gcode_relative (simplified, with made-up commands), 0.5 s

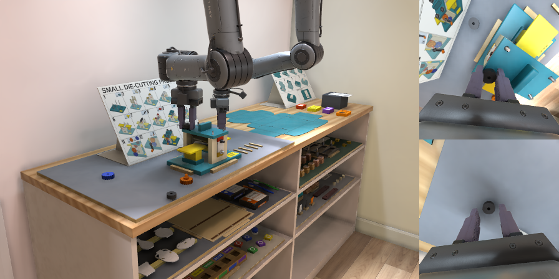R 352 -234 894, 0 0 -100, -70 71 0, 39. L 255 81 978, 0 0 -100, -93 -37 0, 26. Base. Camera -578 988 1307, 60 -74 -30, -78 -63 0

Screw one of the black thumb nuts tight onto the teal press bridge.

T2 G91 G1 X-0.4 Y0.2 Z0.1 A0.0 B0.0 C3.0 S40.9
